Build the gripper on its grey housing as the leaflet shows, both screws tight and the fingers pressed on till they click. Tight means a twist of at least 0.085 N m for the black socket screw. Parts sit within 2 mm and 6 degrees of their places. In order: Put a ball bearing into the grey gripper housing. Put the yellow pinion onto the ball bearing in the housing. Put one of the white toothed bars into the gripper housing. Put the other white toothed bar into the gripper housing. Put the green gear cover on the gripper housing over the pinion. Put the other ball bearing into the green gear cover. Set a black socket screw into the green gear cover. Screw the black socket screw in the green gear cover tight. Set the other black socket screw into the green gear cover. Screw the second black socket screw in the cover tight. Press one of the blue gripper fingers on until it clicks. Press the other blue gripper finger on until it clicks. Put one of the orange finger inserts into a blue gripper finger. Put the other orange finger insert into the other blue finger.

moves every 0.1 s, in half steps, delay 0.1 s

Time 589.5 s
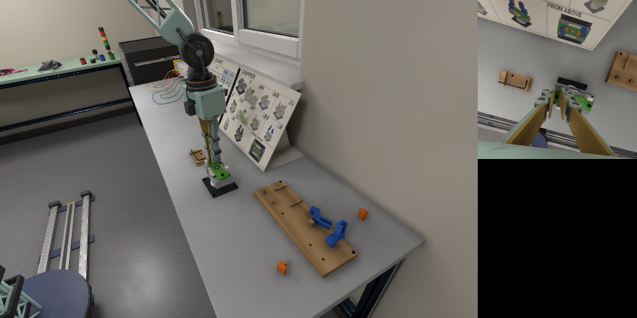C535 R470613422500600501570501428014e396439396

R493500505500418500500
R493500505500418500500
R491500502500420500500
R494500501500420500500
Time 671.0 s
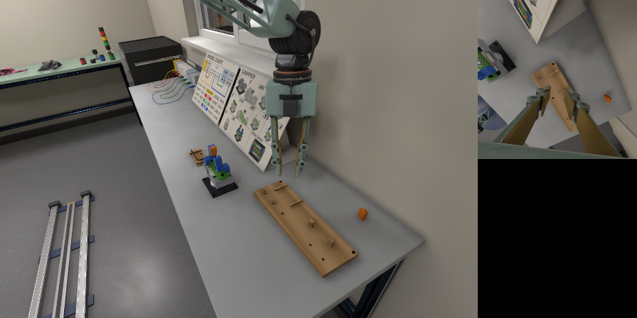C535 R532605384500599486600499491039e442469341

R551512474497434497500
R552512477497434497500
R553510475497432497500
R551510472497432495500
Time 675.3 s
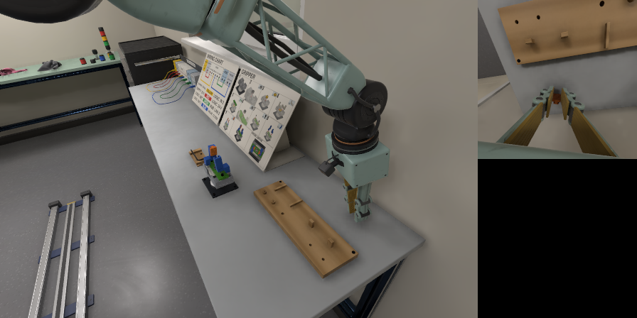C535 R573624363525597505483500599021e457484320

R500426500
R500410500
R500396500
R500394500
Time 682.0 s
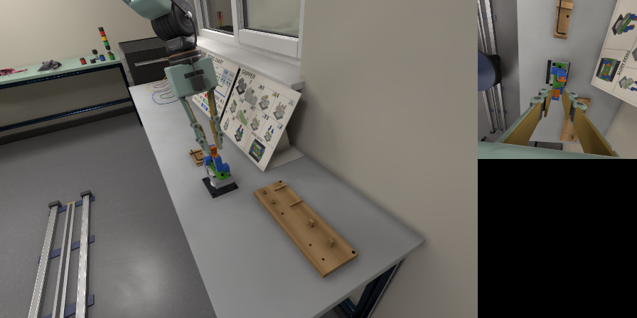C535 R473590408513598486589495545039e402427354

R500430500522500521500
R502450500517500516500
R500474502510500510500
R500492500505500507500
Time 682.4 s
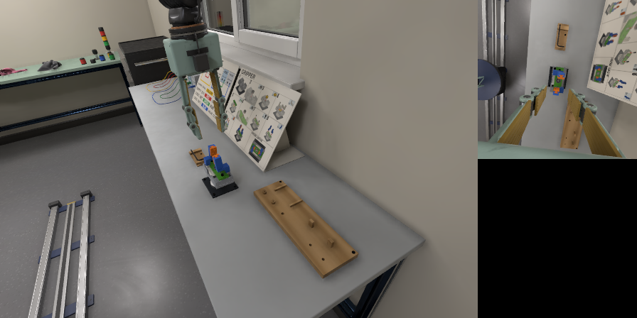C535 R473577408502600499589499545060e403420345

hold
hold
R500500500
hold
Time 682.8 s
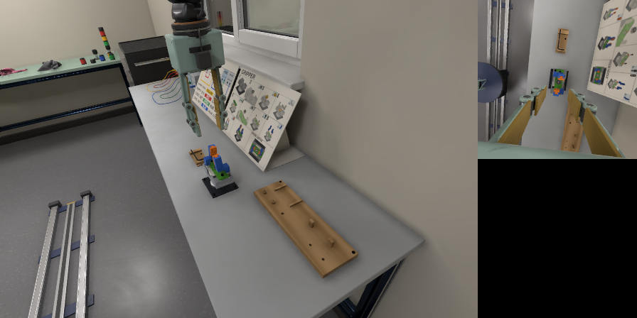C535 R473577408500600500589500545060e404421344

hold
hold
hold
hold
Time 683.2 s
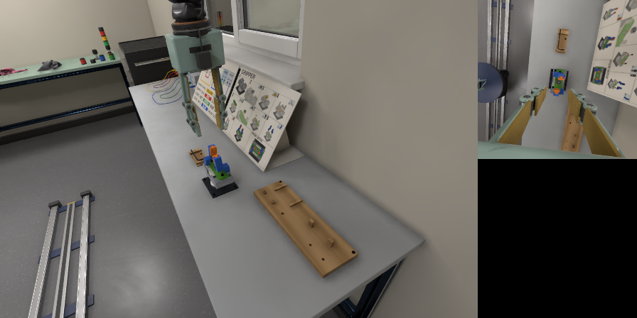C535 R473577408500600500589500545060e404421344

hold
hold
hold
hold
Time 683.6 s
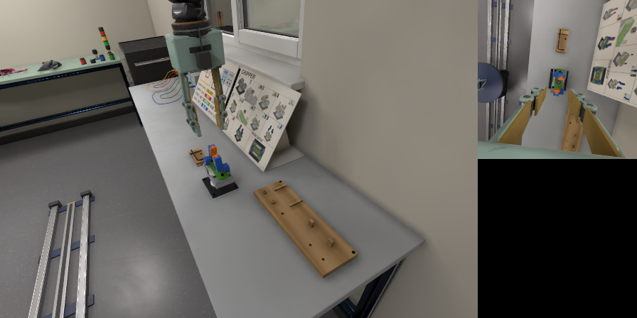C535 R473577408500600500589500545060e404421344

done
